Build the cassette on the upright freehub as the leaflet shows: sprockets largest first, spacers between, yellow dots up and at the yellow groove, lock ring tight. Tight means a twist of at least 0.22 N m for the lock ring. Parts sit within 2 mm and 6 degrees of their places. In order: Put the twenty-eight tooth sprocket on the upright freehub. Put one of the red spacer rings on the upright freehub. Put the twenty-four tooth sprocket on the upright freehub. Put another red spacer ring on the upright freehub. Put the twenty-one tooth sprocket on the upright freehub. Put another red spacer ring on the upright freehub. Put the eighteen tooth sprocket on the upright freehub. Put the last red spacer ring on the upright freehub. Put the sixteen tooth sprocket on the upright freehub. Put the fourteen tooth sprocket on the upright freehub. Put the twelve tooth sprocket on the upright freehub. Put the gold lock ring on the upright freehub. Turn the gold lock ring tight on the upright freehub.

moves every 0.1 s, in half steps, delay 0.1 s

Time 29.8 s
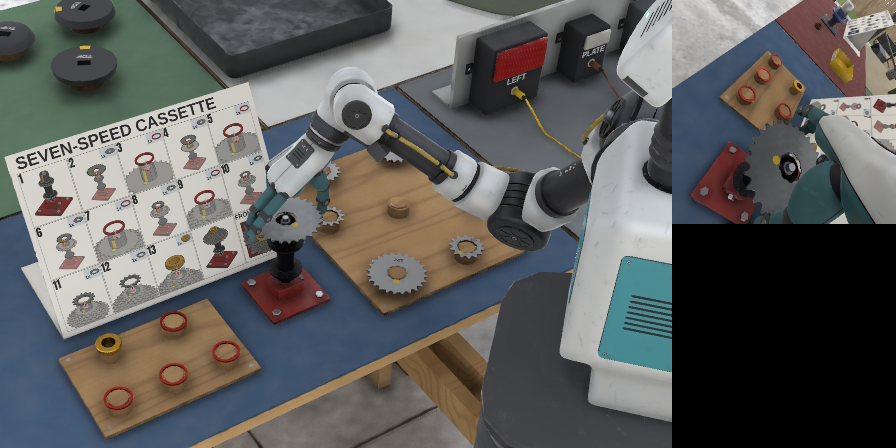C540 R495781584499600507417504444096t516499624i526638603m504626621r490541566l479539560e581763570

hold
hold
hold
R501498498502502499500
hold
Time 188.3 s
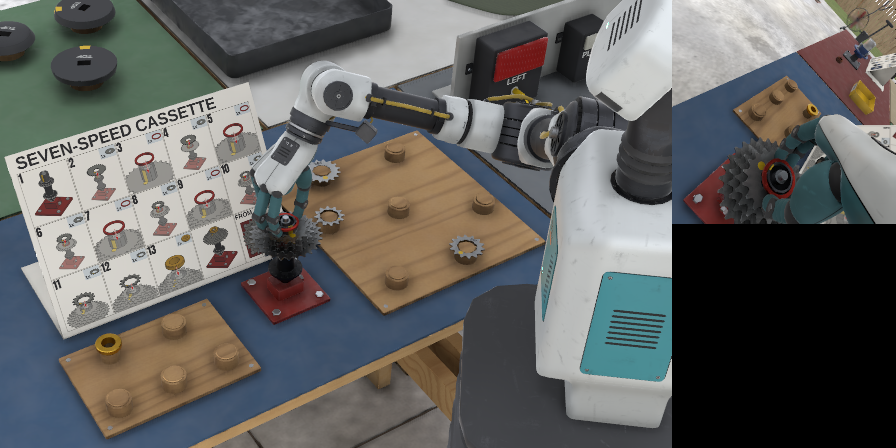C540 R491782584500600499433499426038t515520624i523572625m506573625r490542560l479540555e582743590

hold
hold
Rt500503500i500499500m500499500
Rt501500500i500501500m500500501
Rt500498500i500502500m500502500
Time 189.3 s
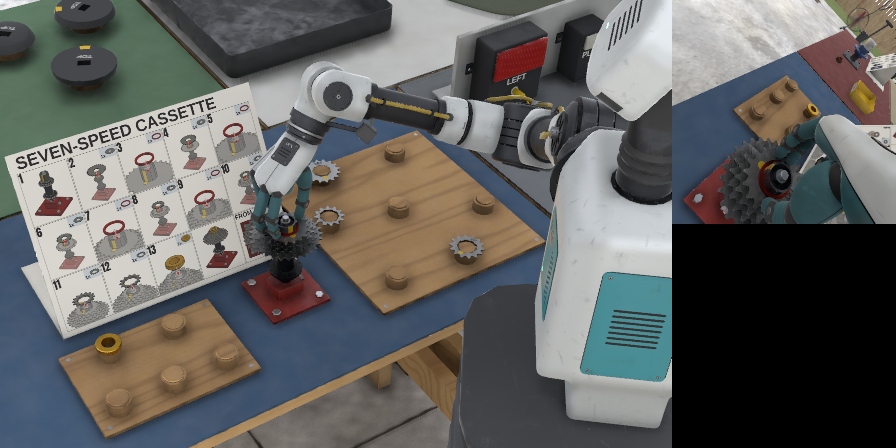C540 R491782584500600499433499426047t515516624i524577626m506577625r490542560l479540555e582743590

R501492498
R501480498i499501500
R499466498t500501500i500501500r500500502l500500501
R499458498i500500499l500500502
R499462498i500499500m500499500r500500503
R501470496i500499500l500500502
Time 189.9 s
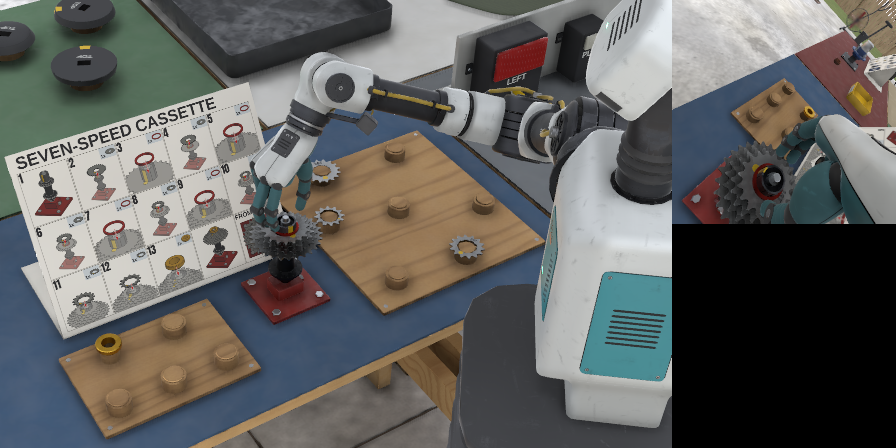C540 R491777584500600499433499426049t515515624i523579625m506579625r490541561l478540556e582740592

R501480496r500500502
Rr500500502l500500502
hold
Rr500499501
Rr500499501l501499500
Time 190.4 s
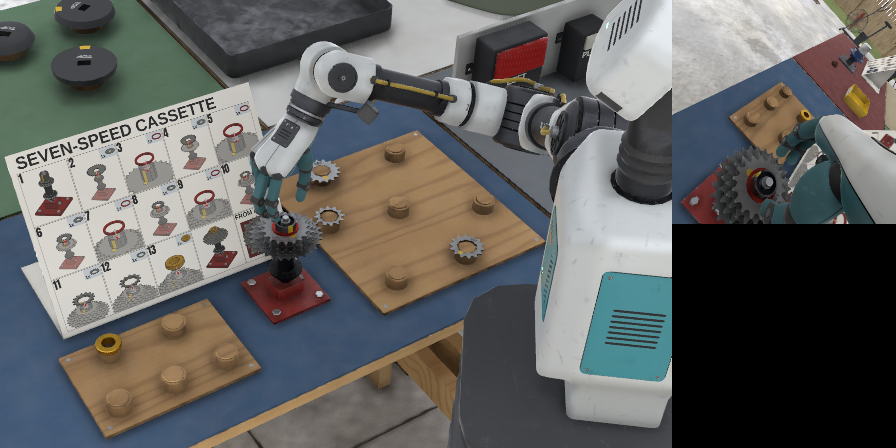C540 R491773584500600499433499426048t515515624i523578625m506578625r490541565l478540559e582738593

R499494498t500494500i500506500m500506500l501499500
R499478502t500483500i500518500m500518500l501499501
R498460509
R496444530
R495442555
R494454585
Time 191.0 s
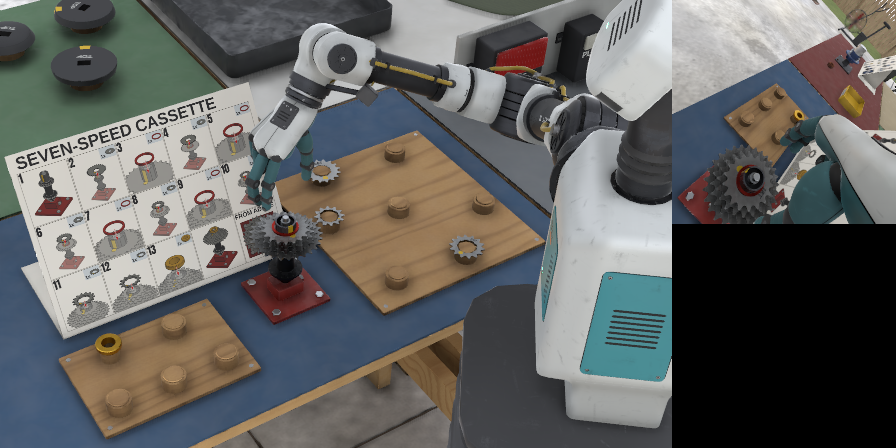C540 R490766588500600499433499426082t515499624i523596626m506596625r490540566l479539560e581734595

R494472605
R499496615
R503512615502502499500
R510528609502512499500
R514534602502524499500
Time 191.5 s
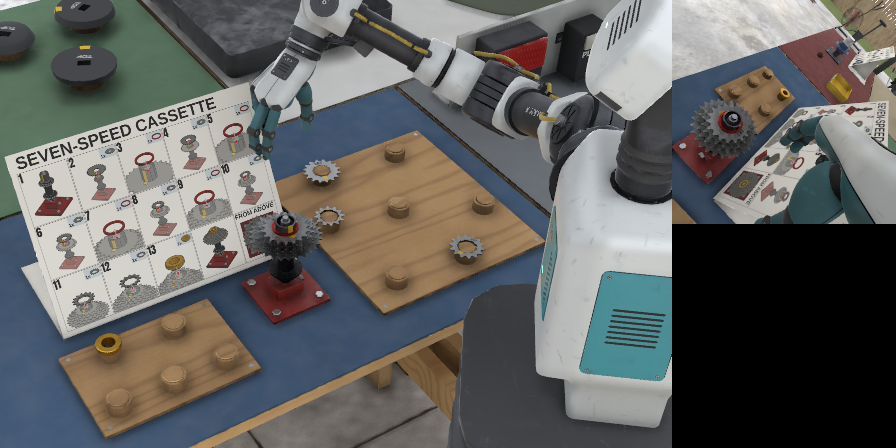C540 R489763615500600499432499427083t515498624i523596626m506596625r490540566l479539560e571730595

R517536584502542499500
R519532567502556499500
R519532555502562499500
R520532550502564501500
R520536548502564501500
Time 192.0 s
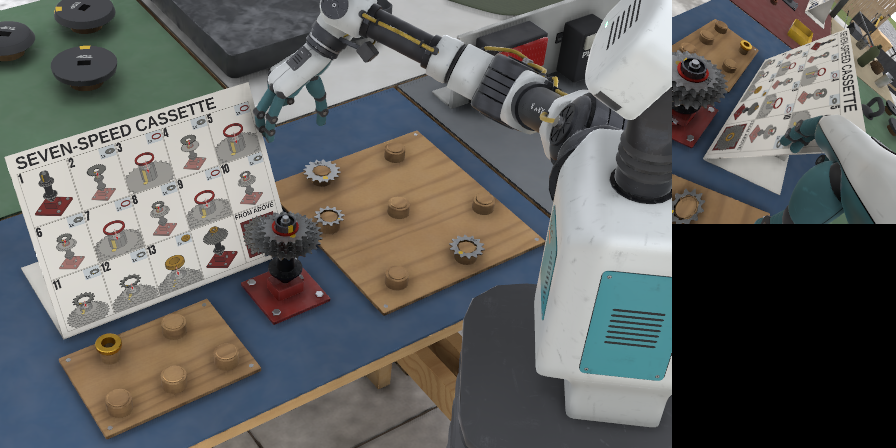C540 R493772635500600498408499460083t515498624i523596626m506596625r490540566l479539560e575728597

R519536547502564501500
R520540542502564499500
R519542540502564499500
R521544538502562501500
R520546536502562501500
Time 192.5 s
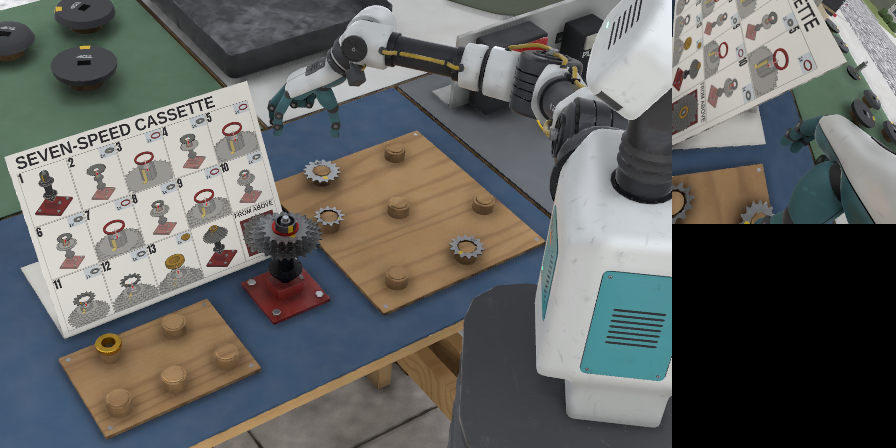C540 R498783647500600499401500514083t515498624i523596626m506596625r490540566l479539560e588726599

R522548533502564499500
R519550532500564500500
R518554526502562499500
R517556522502558499500
R514560519502546499500
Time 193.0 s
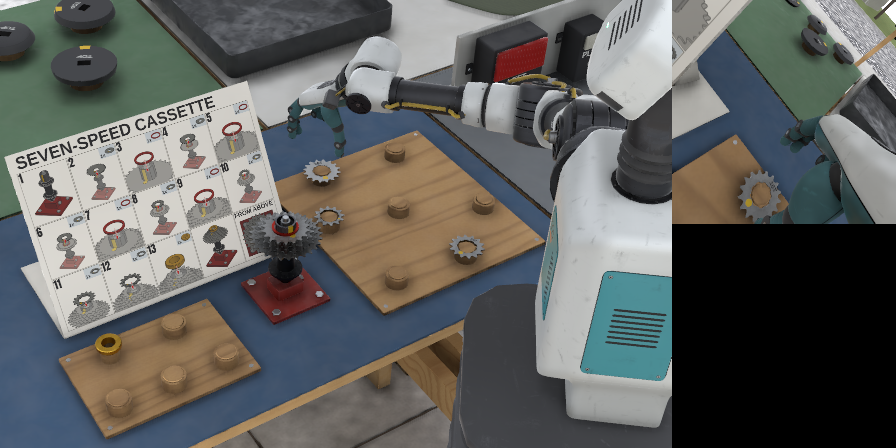C540 R503796655499600500422499563083t515498624i523596626m506596625r490540566l479539560e589736595

R511560516502530499500
R506550507502516499500
R504534499
R501514498
hold
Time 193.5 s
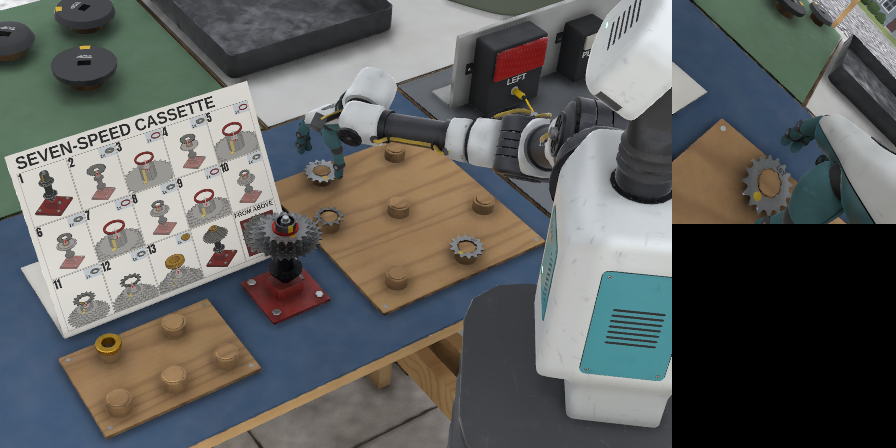C540 R505808658499600501436499577083t515498624i523596626m506596625r490540566l479539560e582747587

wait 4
R501496496
hold
hold
hold
R503502497
R503510497
R503516497
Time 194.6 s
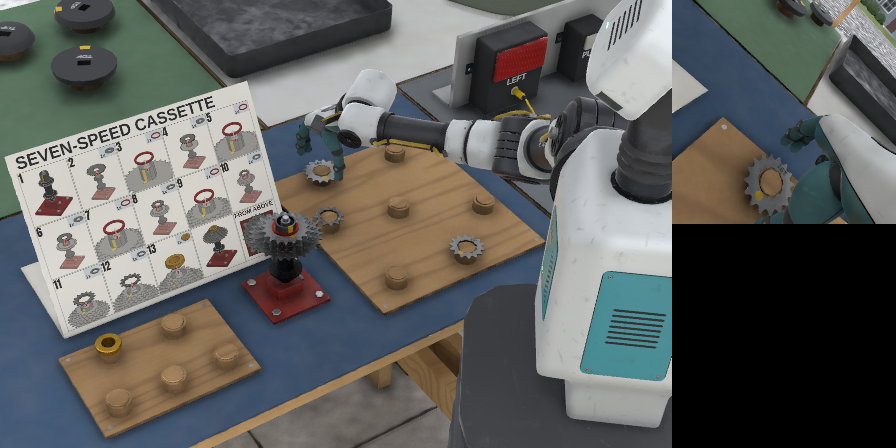C540 R505809658499600501436499576083t515498624i523596626m506596625r490540566l479539560e582747587

R501516496
R501512498
R501506498
R501502498
hold
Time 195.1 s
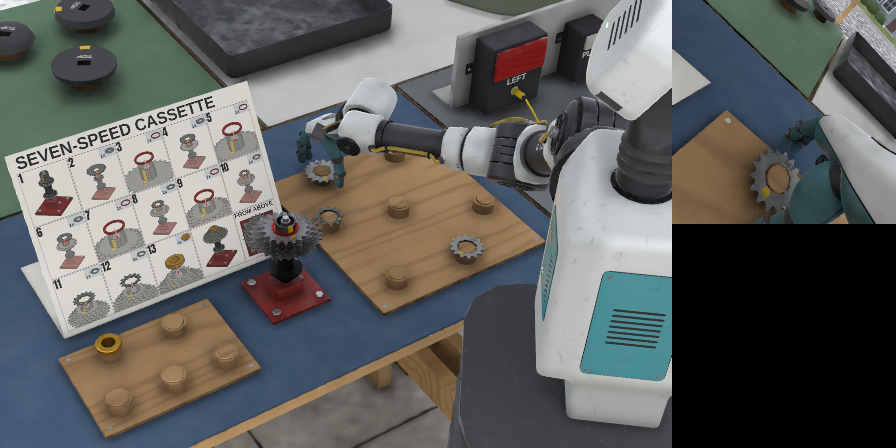C540 R505813658499600501436499576083t515498624i523596626m506596625r490540566l479539560e580749585

hold
hold
Rt500512500i500489500m500488500
hold
Rt500505500i500491500m500495500
Ri500501500
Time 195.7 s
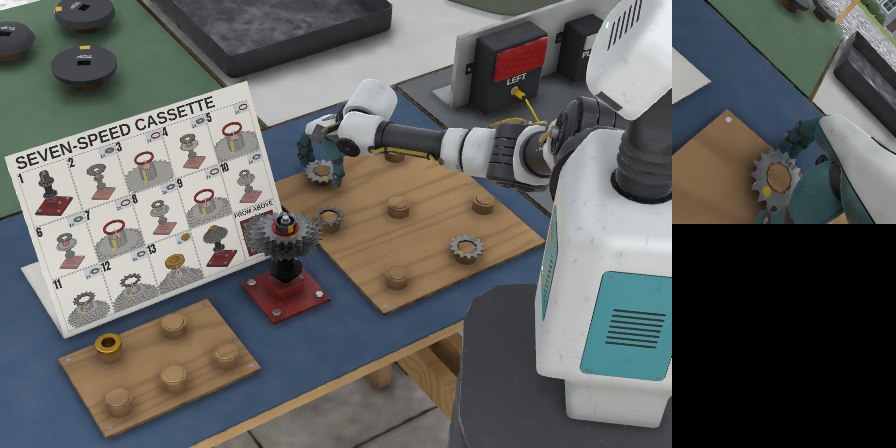C540 R505813658499600501436499576066t516506624i523587626m506587625r490540566l479539560e580749585

Rt500505500i500499500m500498500l500500499
Rt500508500m500496500r500500497l500500497
R501494498t500506500i500498500
R501490498t500506500i500497500r500500497l501500497
R501484498m500496499r500500497l501501498
R501476496l500501498
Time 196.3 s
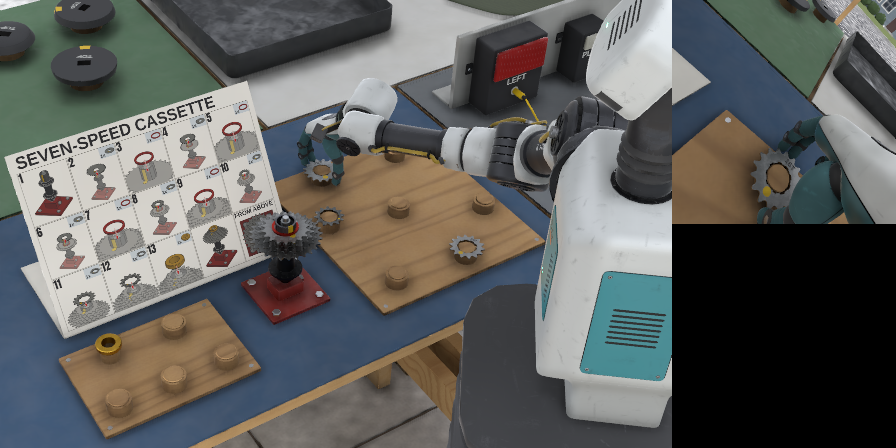C540 R505813658499600501436499576064t515507624i524587626m506587626r490540562l479539556e580749585

R501476496r500501498l500501498
hold
hold
hold
R499480496
R498458494
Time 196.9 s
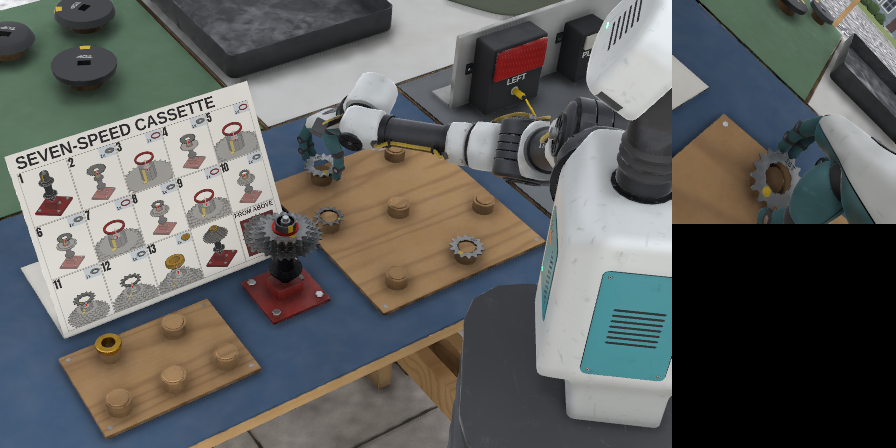C540 R505810658499600501436499576064t515507624i524587625m506586625r490541560l479540554e582748586

R494434485500498500500
R487418475499496502500
R478412456499492502500
R471412442497490503500
R465420427496490501500
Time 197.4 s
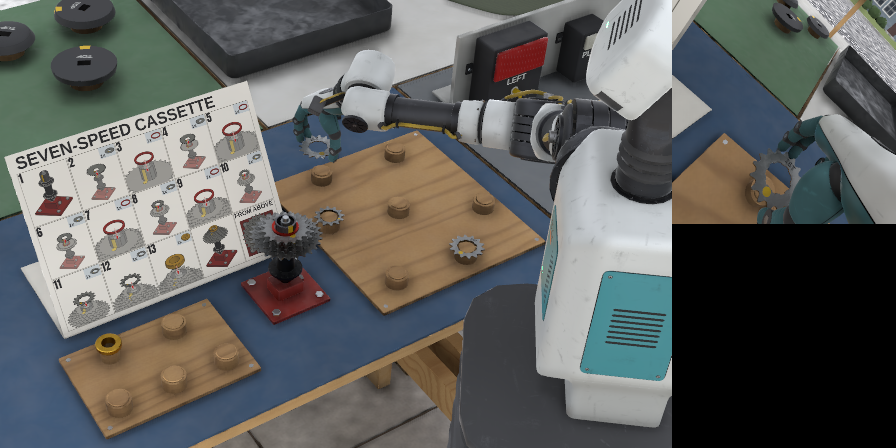C540 R502795654498600501434498575064t515507624i524587625m506586625r490541560l479540554e589740592

R463428419496490501500
R465438412497490503500
R467446405495488504500
R472454400495488504500
R477462396495488504500
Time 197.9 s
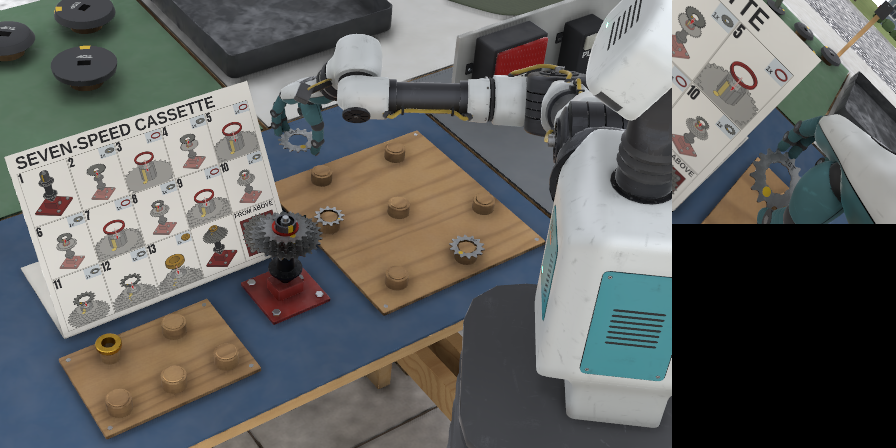C540 R494778634496600498427498569064t515507624i524586625m506586625r490541560l479540554e593732597

R485470392497490503500
R488476391496490501500
R494484388496488501500
R498490388496488501500
R504502393496492501500
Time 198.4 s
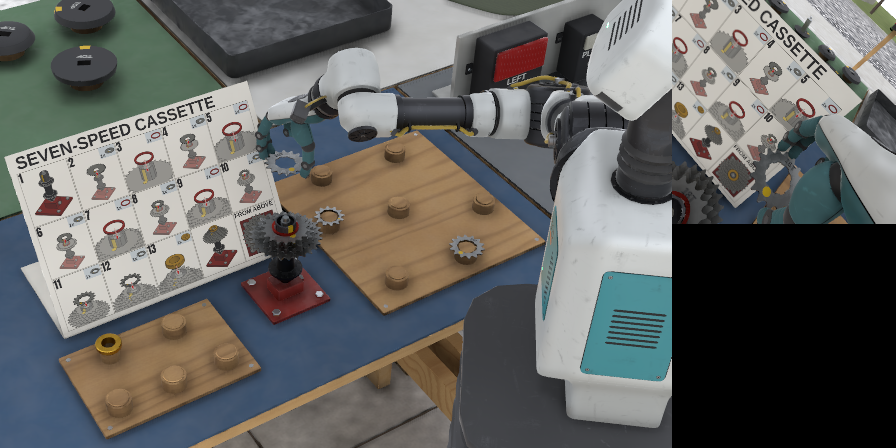C540 R490772607494600495421499561064t515507624i524586625m506586625r490541560l479540554e593737594

R504510403496494501500
R503522422
R504530441
R503530466
R501524483
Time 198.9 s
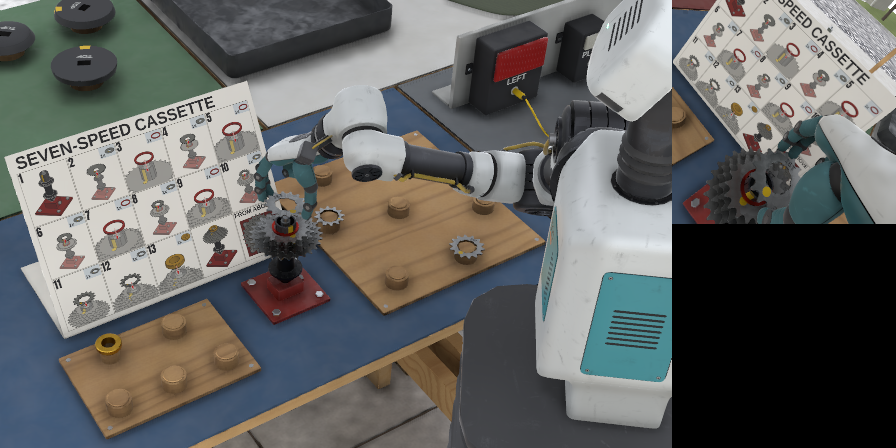C540 R491776586493599492418499558064t515507624i524586625m506586625r490541560l479540554e589758577

hold
R499504498
hold
hold
hold
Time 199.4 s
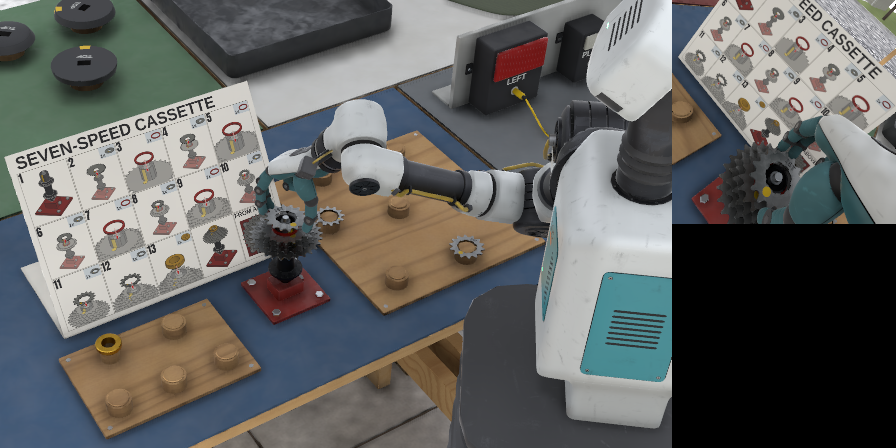C540 R491779584494600492418499558064t515507624i524586625m506586625r490541560l479540554e589762573

hold
hold
hold
R498498499
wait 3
R499498496
R499500496502502499500
hold
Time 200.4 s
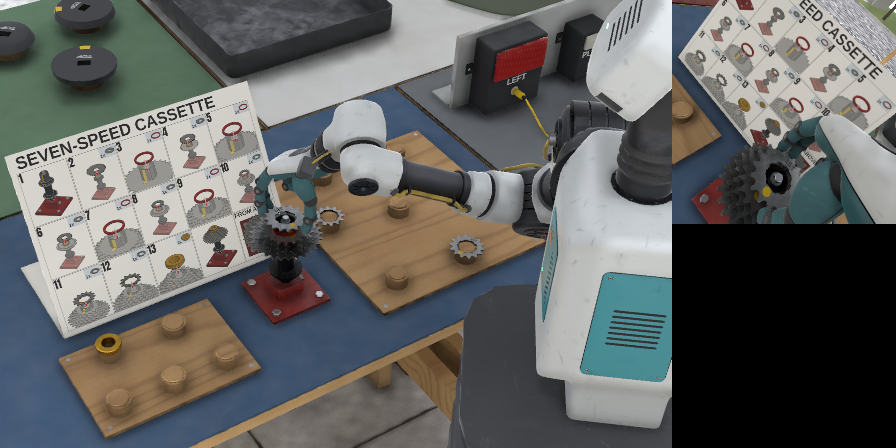C540 R491779584494599492418499558064t515507624i524586625m506586625r490541560l479540554e589762573

hold
R499498498
hold
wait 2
R501498498498498501500
hold
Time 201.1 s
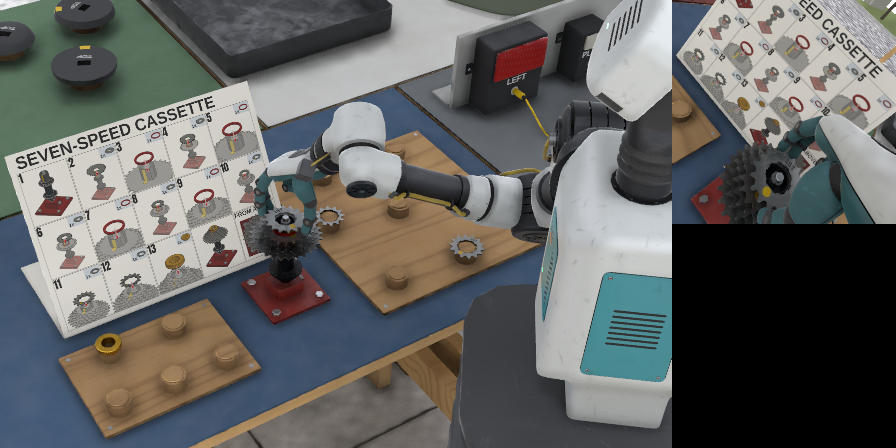C540 R491780584494600493419499558064t515507624i524586625m506586625r490541560l479540554e588763571

R500498500498500501500
R498500499
R499500496
hold
R498498494
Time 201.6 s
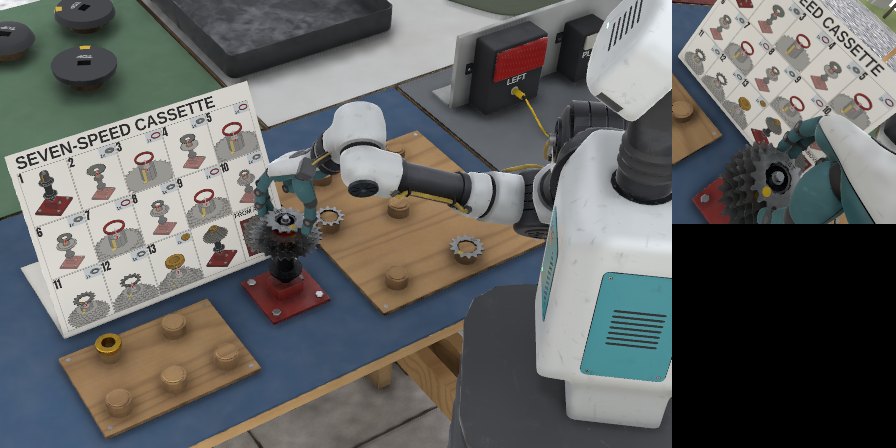C540 R491780584493599492419500558064t515507624i524586625m506586625r490541560l479540554e589762573

hold
Rt501506500i499497500m501497500r500501499
R499498496502500499500
R499498496503500497500
R497500497503500497500
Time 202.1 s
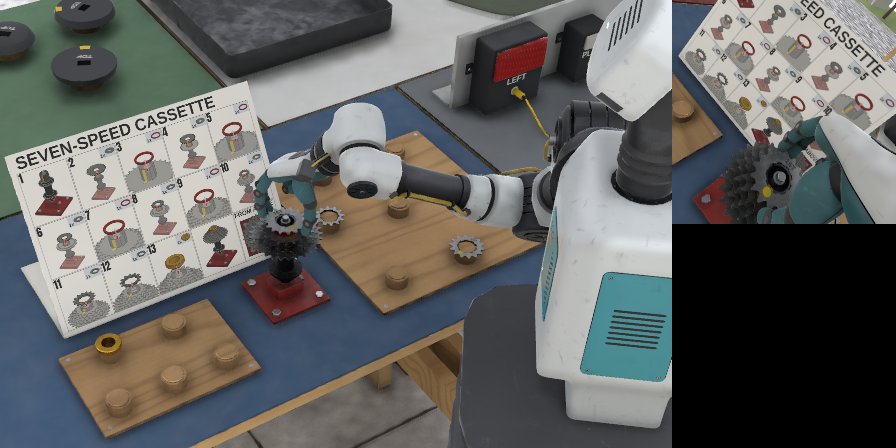C540 R491781584494600492419499558064t515507624i523586625m507587625r490542559l479540554e589763571

R497500497503500497500
R499498496505500496500
R499498496505500496500
R499498496505500496500
hold
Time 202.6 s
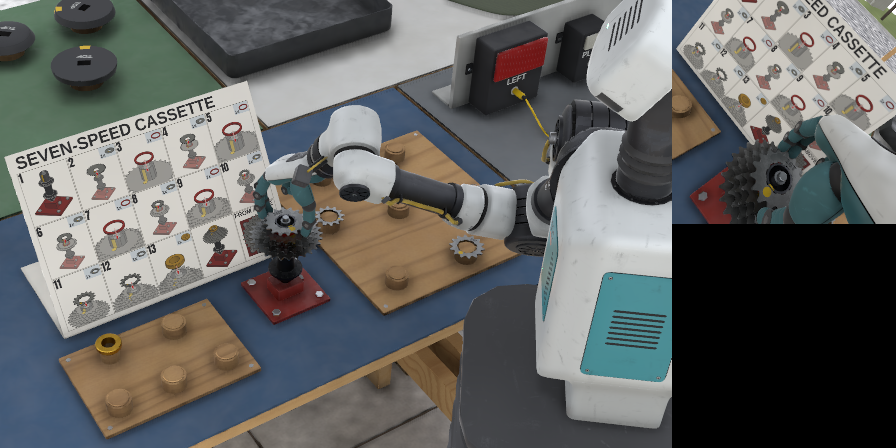C540 R491781584497600496419500558064t516507624i523586625m507587625r490542559l479540554e586765567

hold
R499498498
hold
hold
R499498498
R499500498
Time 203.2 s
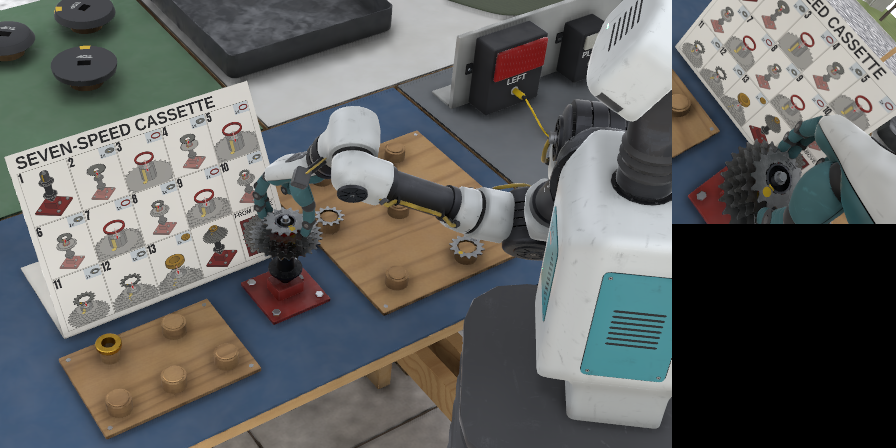C540 R490781584497600497419500558064t516507624i523586625m507587625r490542559l479540554e585766566

hold
hold
hold
R501500498502498501500
R501504498
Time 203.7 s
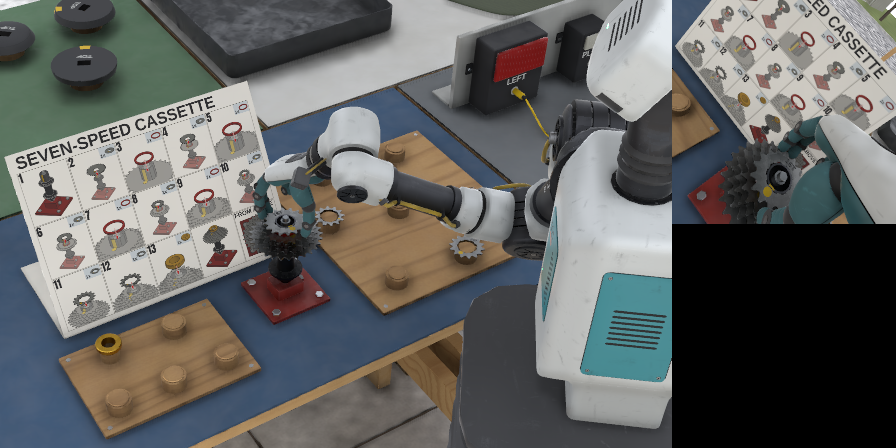C540 R491781584497600497419500558064t516507624i523586625m507586625r490542559l479540554e585766566

R501502498502500501500
R501500496502500501500
hold
hold
hold
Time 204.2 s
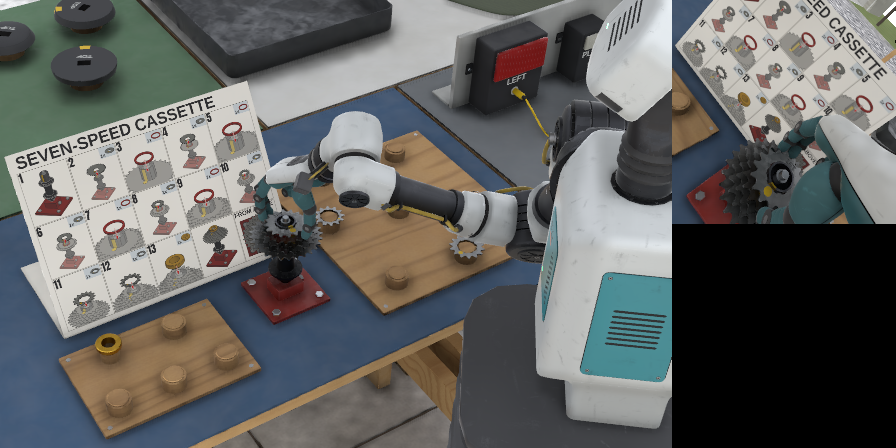C540 R491782584496600499418498557064t516507624i523586625m507587625r490542559l479540554e586767565

R499498498t500503500i500499500m500498500
Rt499500500i500500501m500499500
Rt500498500i500502500m500502500
Rt500496500i500504500m500505500
Rt500496500i500505500m500505500
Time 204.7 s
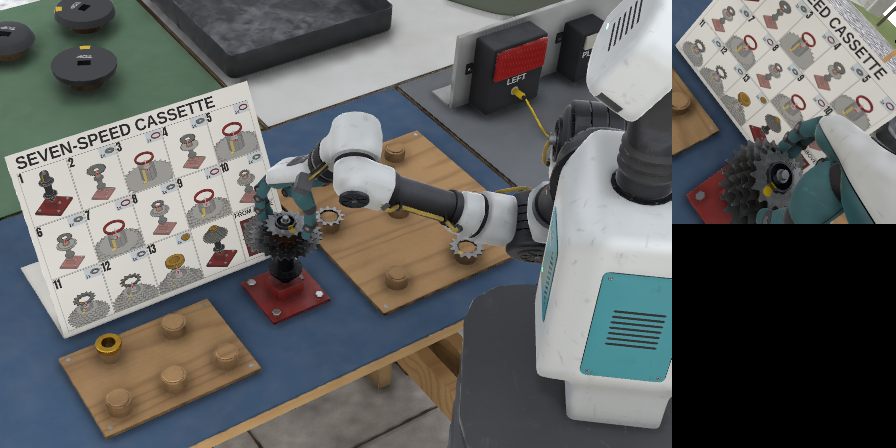C540 R491782584496600499418498557066t516506624i523587626m507587625r490542559l479540554e586767565

Rt500496500i500503500m500503500r500500501l500500501
Rr500498503l500499502
Rr500498503l500499504
R499490498t499500500r500498503l500499504
R499478498r500500502l501499502
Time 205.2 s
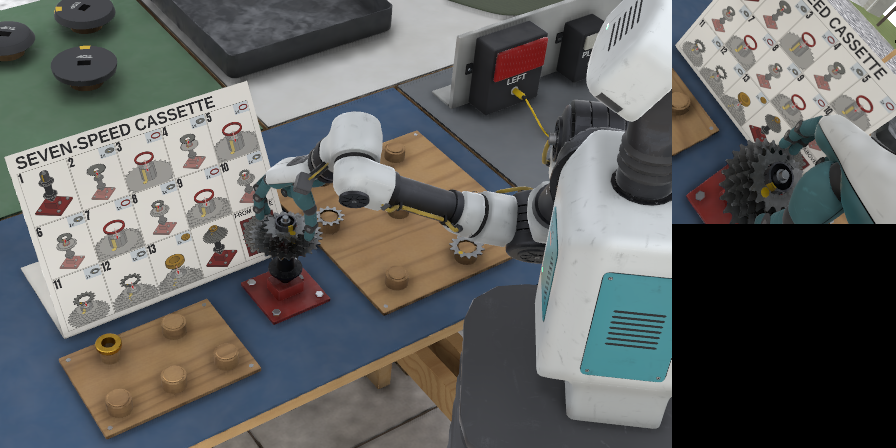C540 R491782584496600499418498557075t516501624i523592626m507592625r490540562l478539556e586767565

R499466498r500500502l501500502
R499458496r500500502
R499460496r500500502
R499468498r500501501
R499482498
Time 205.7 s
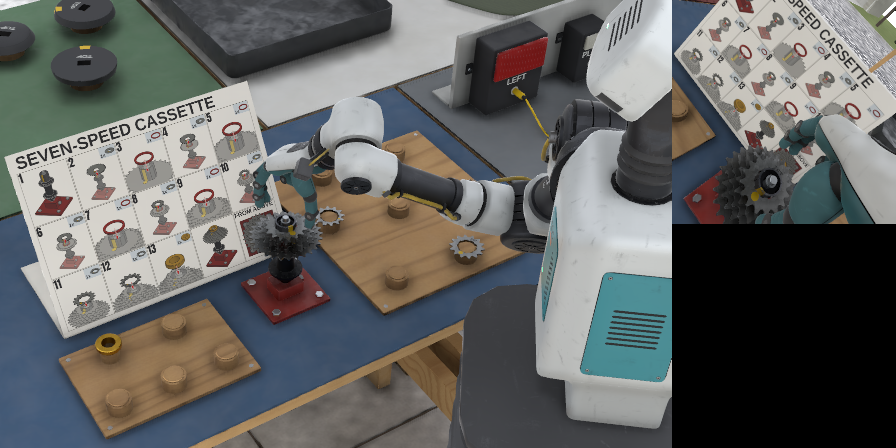C540 R491775584496600499418498557075t515502624i523592626m507592625r490539565l479539559e584764569

R499490498
hold
hold
hold
B501502497
B505508488
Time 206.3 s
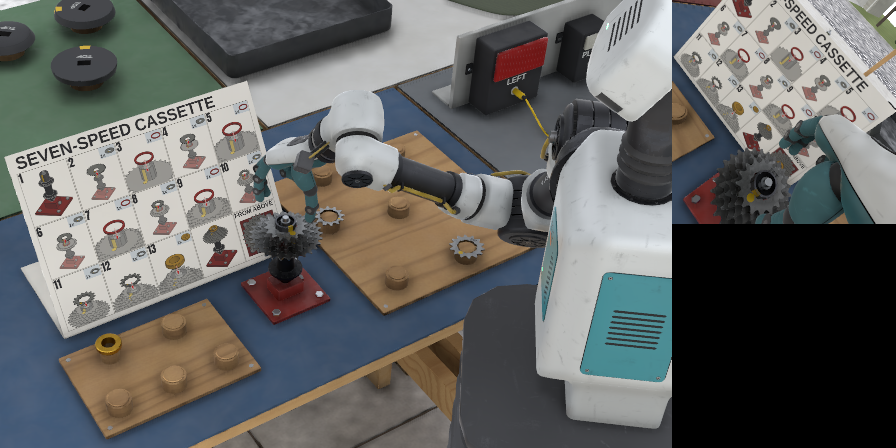C540 R491773584496600499418498557075t515502624i523592626m507592625r490540566l479539560e584764570

B511517476
R495496491 B517526463
B522534452
B527541442
B532546434
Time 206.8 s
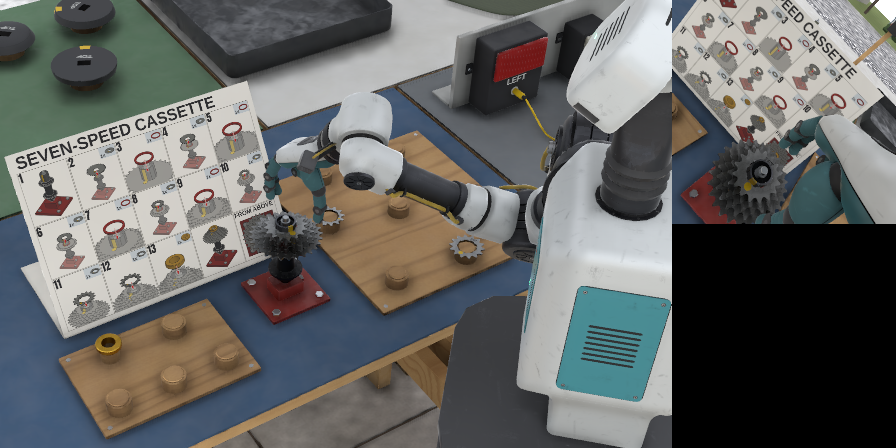C540 R495773584496600499425498566075t515502624i523592626m507592625r490540566l479539560e584764559

B535550428
B536552424
B536552424
B536551426
B535549428
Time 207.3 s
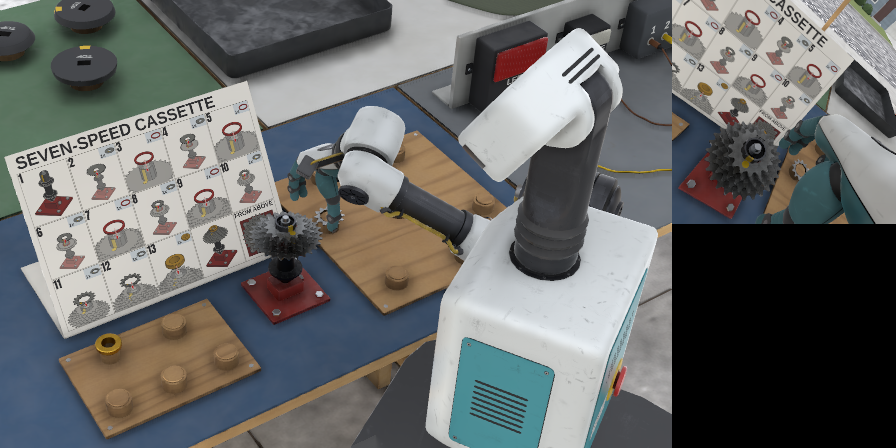C540 R503773581496600500445498583075t515502624i523592626m507592625r490540566l479539560e584764535

B531544434
B527540442
B522534451
B517527462
B511518475
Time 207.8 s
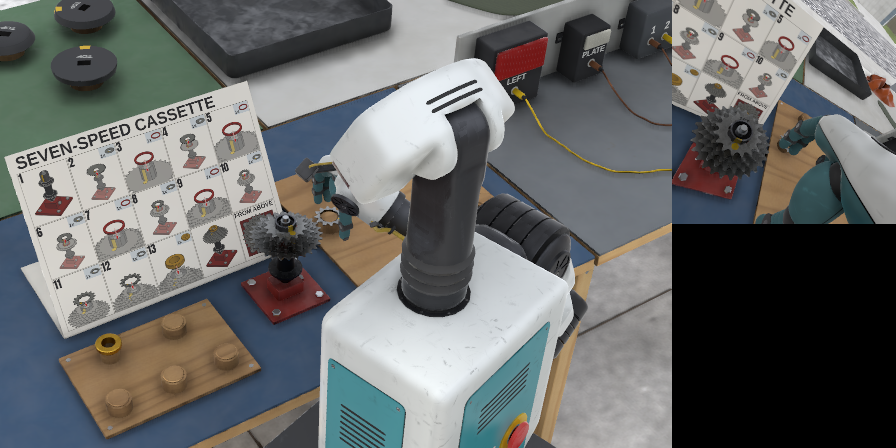C540 R510773578496600501466498594075t515502624i523592626m507592625r490540566l479539560e579763514

B506509487
hold
hold
hold
hold
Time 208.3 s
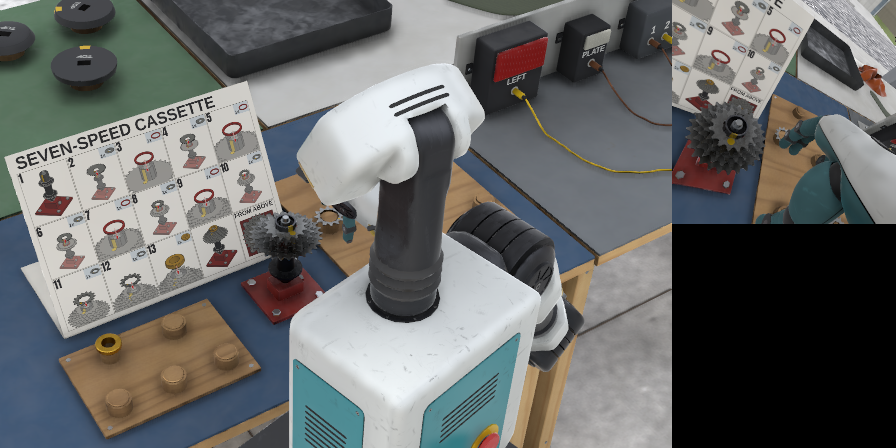C540 R512773578496600501470498595075t515502624i523592626m507592625r490540566l479539560e577763510

hold
hold
hold
hold
hold
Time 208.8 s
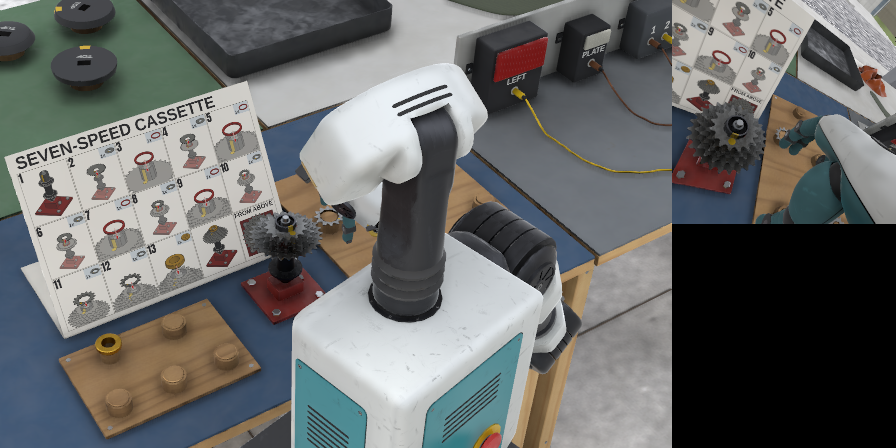C540 R511773577496600501470498595075t515502624i523592626m507592625r490540566l479539560e576764509

hold
R514498506
R529498515500502500500
R551500525500512500500
R562502530500522500500
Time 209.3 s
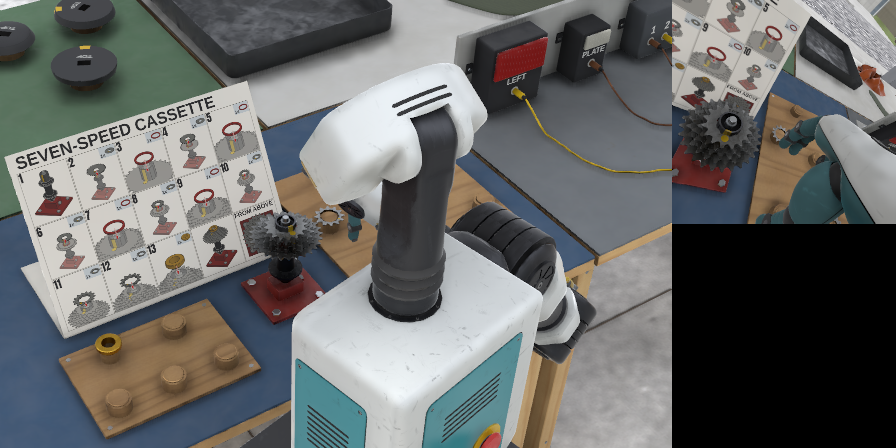C540 R514773579496600501471498596075t515502624i523592626m507592625r490540566l479539560e583759512

R565504534500532500500
R560506531499536498500
R556510528499538498500
R554512529501538498500
R556516530501540498500
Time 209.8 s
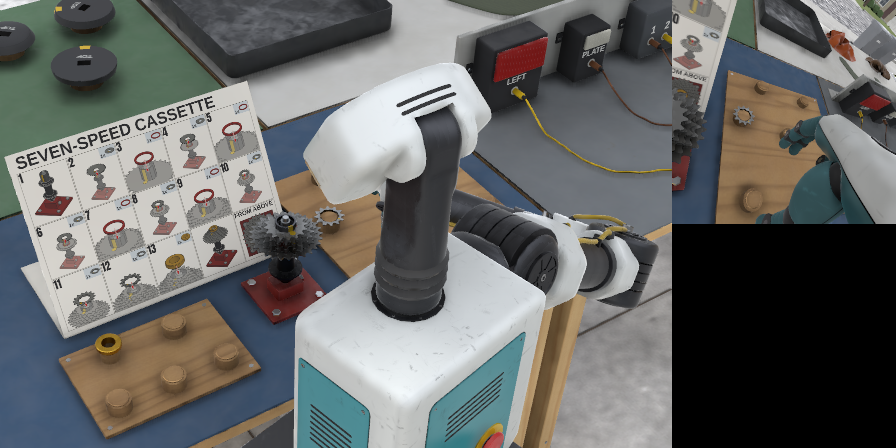C540 R530775587497600501496498600075t515502624i523592626m507592625r490540566l479539560e600741518

R556518528499540498500
R554520529499540498500
R554522529499538498500
R551526527499538498500
R553528527499540498500
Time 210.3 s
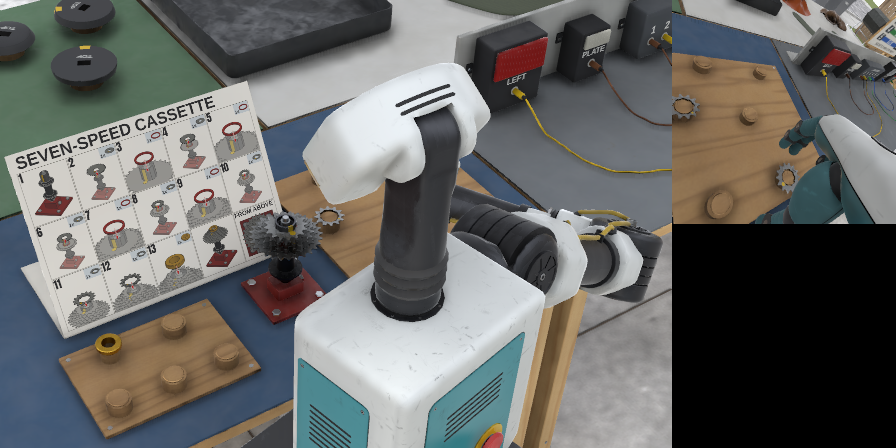C540 R544781594499600502530499595075t515502624i523592626m507592625r490540566l479539560e601740518

R551532525499540498500
R548534524499538498500
R546538523499538498500
R544542523501538498500
R543550521499536498500
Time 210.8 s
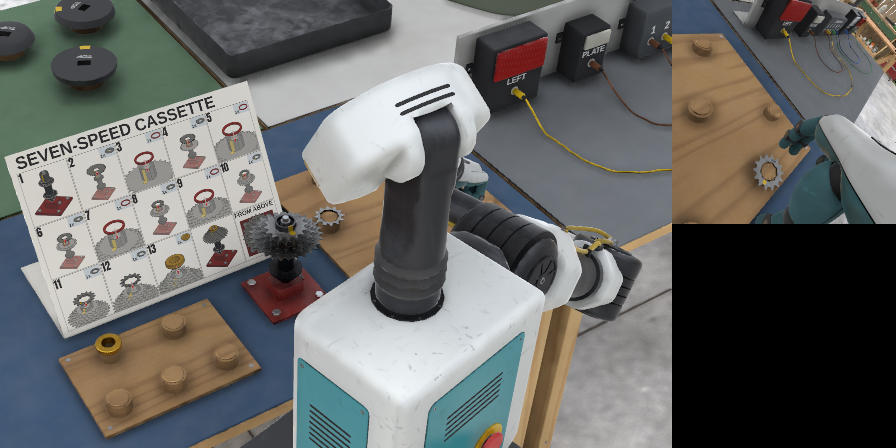C540 R558789601500600501560499580075t515502624i523592626m507592625r490540566l479539560e594748517

R541556520499532498500
R533558516500522500500
R522554513502510499500
R512540505
R504528501
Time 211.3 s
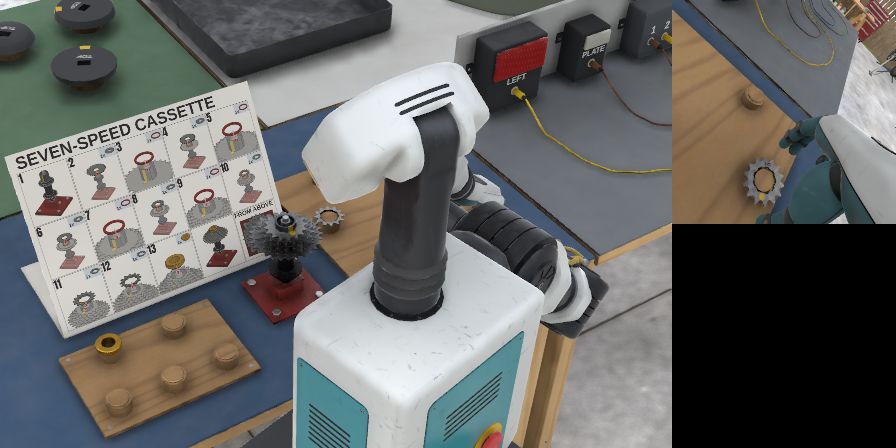C540 R567803606501600500577499564075t515502624i523592626m507592625r490540566l479539560e584755516

R501512498
R499502498
hold
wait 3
R499496498500502500500
hold
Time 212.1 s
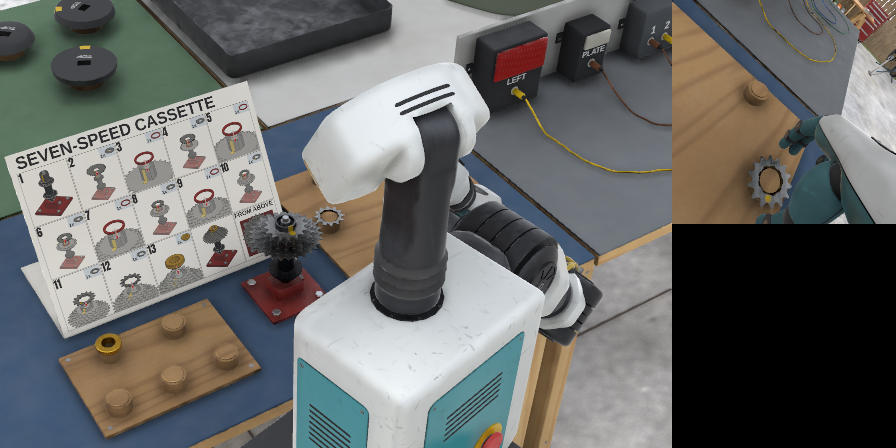C540 R568808606501600501576499565075t515502624i523592626m507592625r490540566l479539560e583757515

R499496498
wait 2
R500504500
R500512500500498500500
R499516498
R499516498
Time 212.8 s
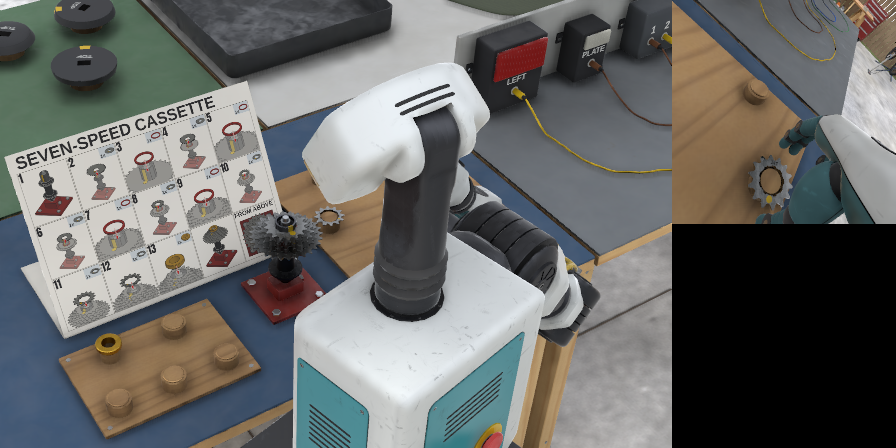C540 R568809606501600501577499564075t515502624i523592626m507592625r490540566l479539560e582757515

R499514496
R499508498
R499502498
hold
hold
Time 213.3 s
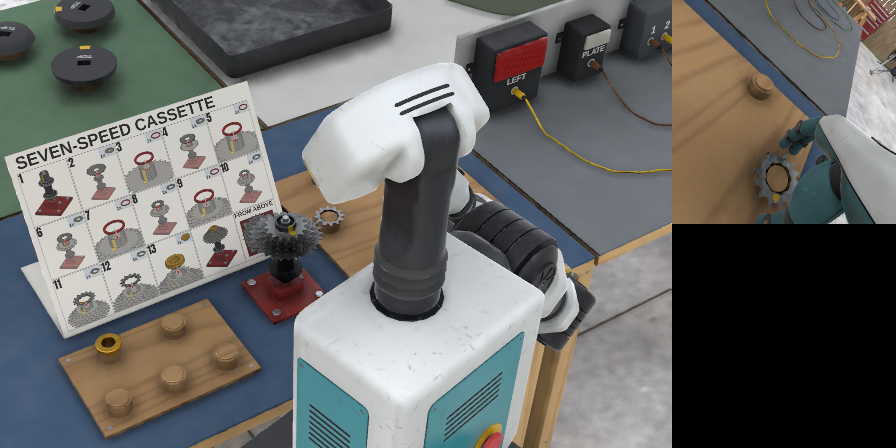C540 R568812606501600501576499565075t515502624i523592626m507592625r490540566l479539560e581758515

hold
Rt500512500i500490500m499488500
hold
Rt500505500i500491500m500495500
Rt500499500m500500499
Rt500503500i500501500m500498500
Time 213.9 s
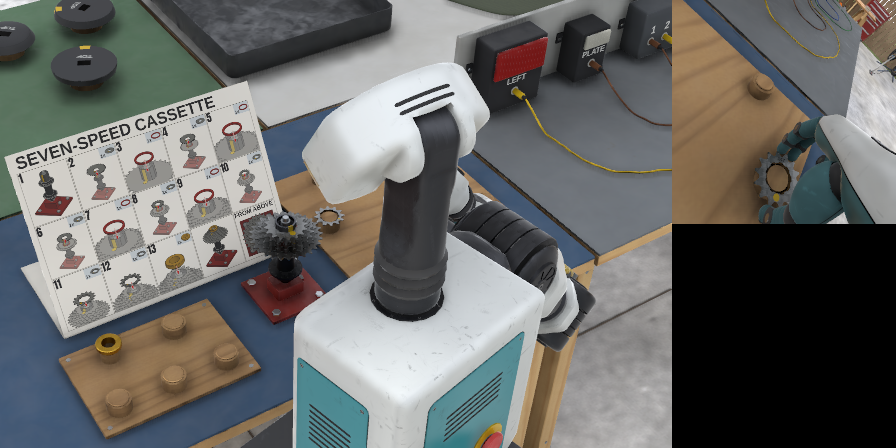C540 R568813606501600501576499564058t515509624i523582626m506583626r490540566l479539560e581758514

Rt500507500i500501500m500496500r500500498l500500498
R499494498r500500497
R499490498i500498500l500500497
R499484498t500504500m500496499r500500497
R498478499l500500498
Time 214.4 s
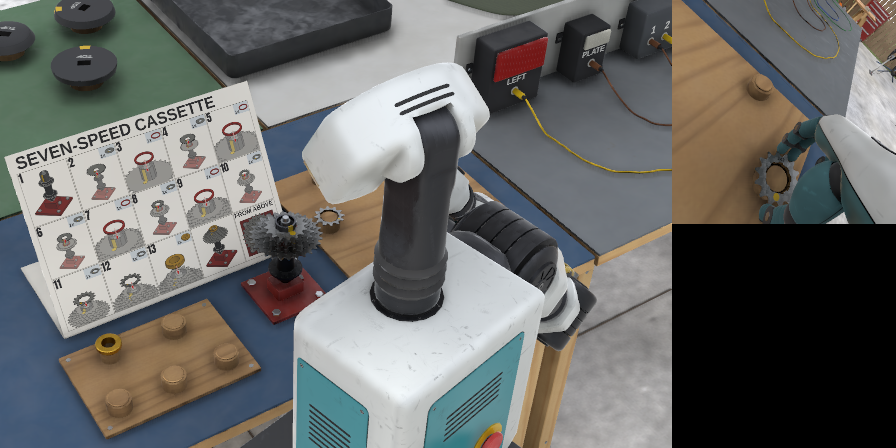C540 R568812606501600501576499564057t515511625i524583626m506582626r491540563l479539557e581758515

R498480499r499501498l500501498
R498486499
hold
hold
R499496498
R499492498
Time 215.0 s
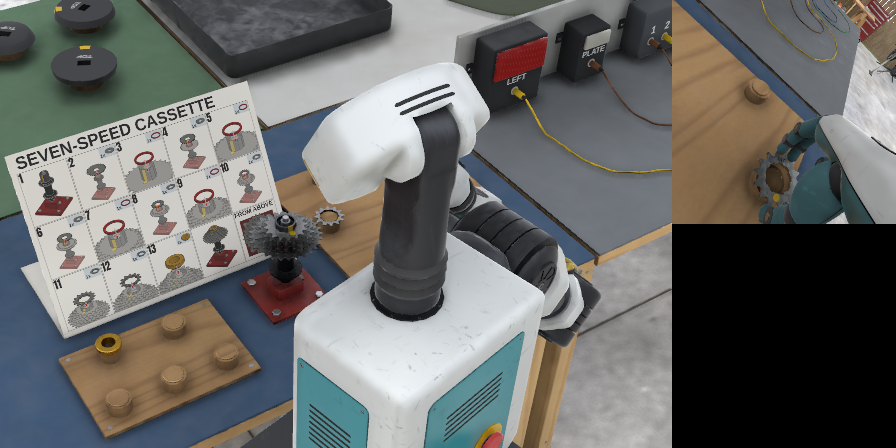C540 R568809606501600501576499564057t515510625i524583626m506582625r490541560l478540555e582757515

R497478497
R493460498
R482436495
R468420488
R447410481
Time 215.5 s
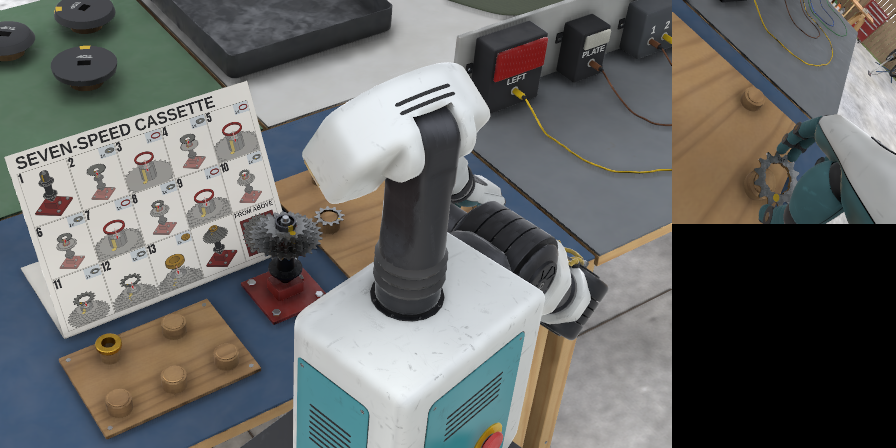C540 R566800606501600501576499564057t515510625i524583626m506582625r490541560l478540555e584755516

R429416476
R414426474
R405436472
R405448472500490500500
R413458472500480500500
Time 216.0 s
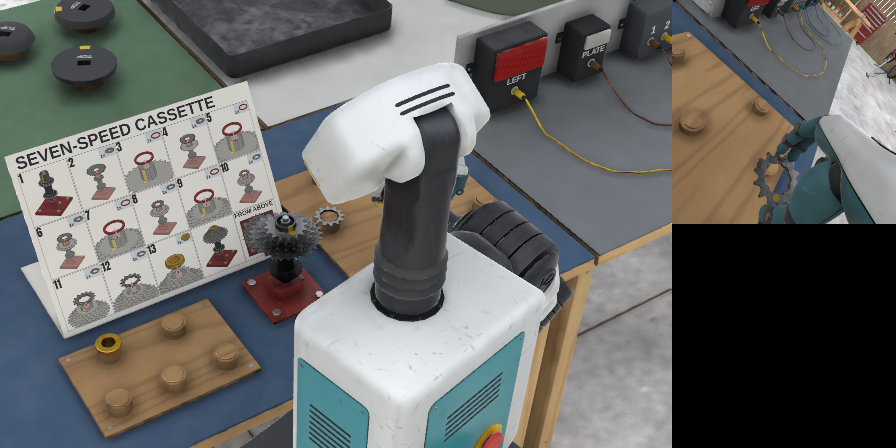C540 R547782600501600501576499565057t515510625i524583626m506582625r490541560l478540555e573758519

R427468475501470502500
R442476479502464501500
R451482482502462501500
R451486482503460503500
R450486483501460504500
